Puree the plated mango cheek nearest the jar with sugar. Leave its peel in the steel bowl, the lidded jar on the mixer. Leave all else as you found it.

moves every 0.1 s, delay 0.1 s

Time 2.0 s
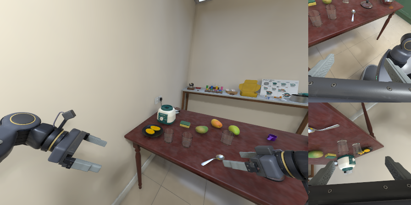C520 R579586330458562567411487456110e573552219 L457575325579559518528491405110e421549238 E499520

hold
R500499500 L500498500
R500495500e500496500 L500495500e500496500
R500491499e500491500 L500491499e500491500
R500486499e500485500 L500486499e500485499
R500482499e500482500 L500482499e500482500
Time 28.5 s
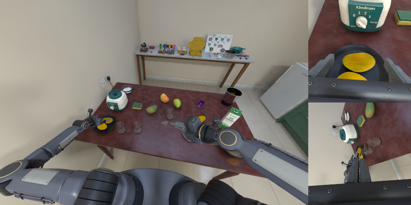C546 R529614323443555560541583462002e597550224 L393688388516567573598500479110e371622272 E506546

hold
hold
L501505502
L502512505500499500500e502513507
L502521510500498500500e503517512
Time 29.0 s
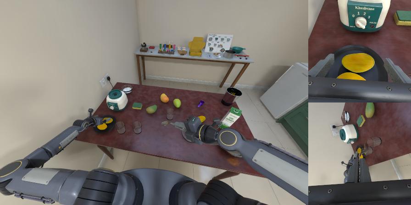C546 R529614323443555560541583462002e597550225 L393688388516567573598500479110e371623273 E506546

L502525512500498500500
L503527511
L502524509500499500500
L501519506
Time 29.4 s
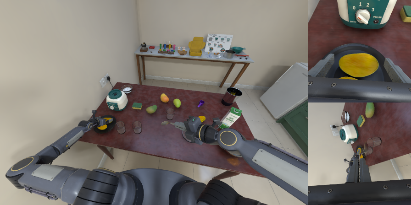C546 R529613323443555560541583462002e597550224 L394698393514567573598500481110e373630278 E506546

L501515504
L501511502
L501508501
L501504500
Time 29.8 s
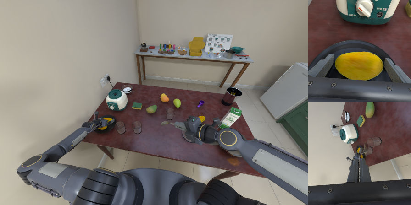C546 R529613323443555560541583462002e597550224 L394706395514567573598500481110e374635281 E506546

hold
hold
hold
L500502500500500501497
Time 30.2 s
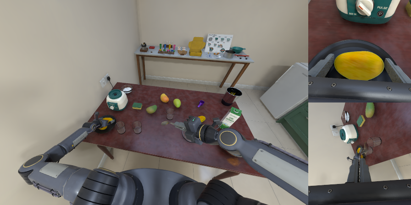C546 R529614323443555560541583463002e597550225 L394706395514567573598499481110e374635282 E506546

hold
hold
L499501499500499501497
hold
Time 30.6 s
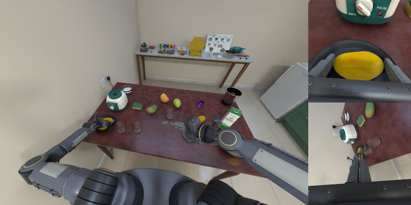C546 R529614323443555560541583463002e597550225 L394706395515566573598499481104e374636282 E506546

L499501499499500501497
hold
L498502499500500502497
hold
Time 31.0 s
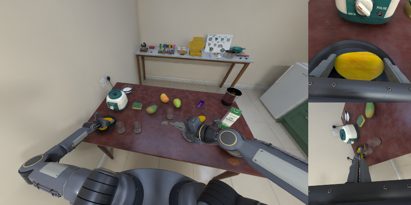C546 R529613323443555560541583462002e597550224 L394706395515567573598498482100e374635282 E506546

hold
L498502499499500501497
hold
hold
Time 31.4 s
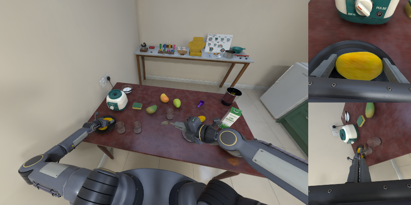C546 R529613323443555560541583463002e597550225 L395706395515566573598499481098e374635282 E506546

hold
L498494499500500501497
L498485499500500501496e498492498
L500472500500500501508e496483495
L503465498500500501508e495477495
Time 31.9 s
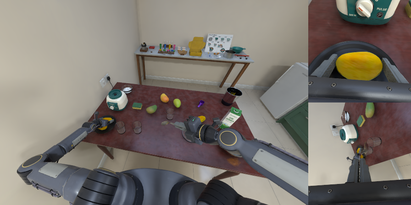C546 R529614323443555560541583462002e597550224 L394704395514567573598499481095e374634281 E506546

L510464494500500500500e495474493
L517465491e496476492
L527465487500501500500e497477492
L535467483500502500500e497482489
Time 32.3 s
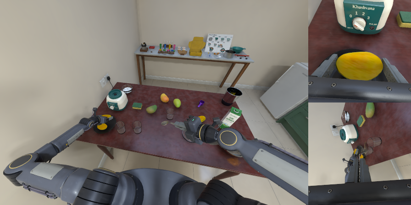C546 R529613323443555560541583463002e597550224 L397690393514567573598500482095e372624279 E506546

L538469480500502500500e498486489
L540469480500502500500e498489491
L539469480500502500500e499490493
L539469481500502500500
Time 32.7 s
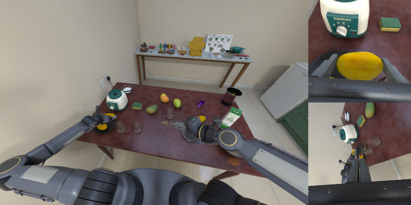C546 R529613323443555560541583462002e597550224 L412677386515567573598500479095e371618275 E506546

L540469480500502500500
L540469481500502500500
L541469480500503499500e501487503
L539470481
